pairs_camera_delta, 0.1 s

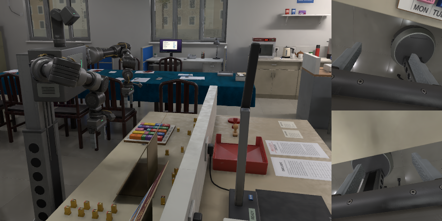R -317 147 1422, 1 96 28, -21 28 -94, 95. L -258 -45 2096, 1 96 27, -21 27 -94, 95. Base. Camera 678, 0 -96 -28

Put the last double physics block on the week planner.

R: position x=-3 y=+1 z=-7 rotation rx=-0.3 ry=-0.1 rz=+0.3 | L: position x=+1 y=+0 z=+0 | base forward=+0 left=+0 turn_left=+0.0
